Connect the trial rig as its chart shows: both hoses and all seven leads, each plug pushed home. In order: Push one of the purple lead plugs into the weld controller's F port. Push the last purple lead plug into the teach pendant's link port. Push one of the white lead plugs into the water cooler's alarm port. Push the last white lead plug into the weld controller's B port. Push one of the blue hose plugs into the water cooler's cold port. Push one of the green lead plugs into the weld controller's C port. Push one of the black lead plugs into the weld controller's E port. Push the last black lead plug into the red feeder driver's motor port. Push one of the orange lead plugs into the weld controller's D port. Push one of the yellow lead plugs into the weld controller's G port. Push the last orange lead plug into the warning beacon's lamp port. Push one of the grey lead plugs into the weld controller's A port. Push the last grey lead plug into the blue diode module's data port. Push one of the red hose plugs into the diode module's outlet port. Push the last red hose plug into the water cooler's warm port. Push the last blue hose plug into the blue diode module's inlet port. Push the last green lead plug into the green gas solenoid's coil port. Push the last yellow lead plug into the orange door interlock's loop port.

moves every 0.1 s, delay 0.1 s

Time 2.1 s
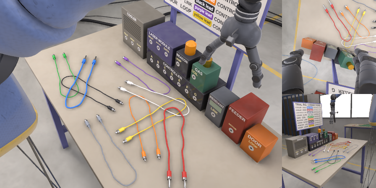C545 R566640420499600500425500567152t500408677i515590678m485590678e553487333

R498498500
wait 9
B499503500
B496512500
B492522500
B489533500
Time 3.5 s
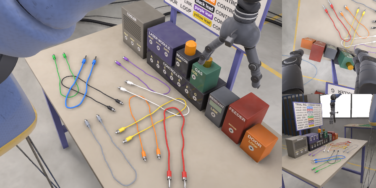C545 R563641421499600500425499567152t500408677i515590678m485590678e548487335

B486542500
B483550500
B481555500
R500500499 B480559500
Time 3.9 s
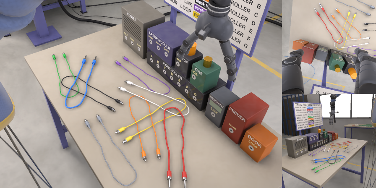C545 R542640430499600500425500566152t500408677i515590678m485590678e527487344

B479560500
B480559500
B481556501
B483550500
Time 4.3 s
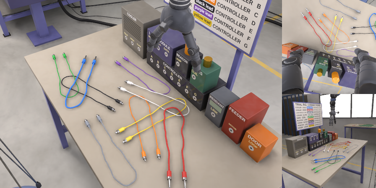C545 R517640440499600500425500567152t500408677i515590678m485590678e502487354

B485543500
R500499499 B488533500
B492523500
B496512500
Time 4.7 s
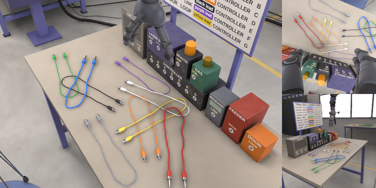C545 R501640447499600500425500567152t500408677i515590678m485590678e489488359

hold
hold
hold
hold
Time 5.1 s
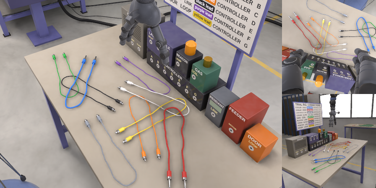C545 R499641448499600500425499567152t500408677i515590678m485590678e486488361

R496497501
R497498500
R499498499
R501498498
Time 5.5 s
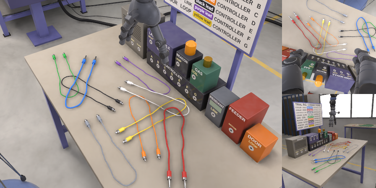C545 R498640448499600500425500566152t500408677i515590678m485590678e486487361

R502498497
R501497496501501500500
R501496496
R502496495
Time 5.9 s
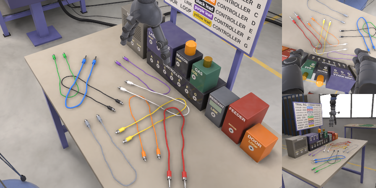C545 R500640446499600501426499567152t500408677i515590678m485590678e486487358

R504496494500501499500
R505495492
R505495491501501499500
R506495490502502500500
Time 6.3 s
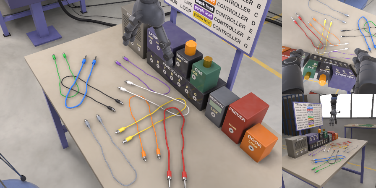C545 R502639444500600501427499568152t500408677i515590678m485590678e486487353

R506495489
R507494489501501499500e499500488
R507494489501502499500e498500487
R507494487501502499500e499503484
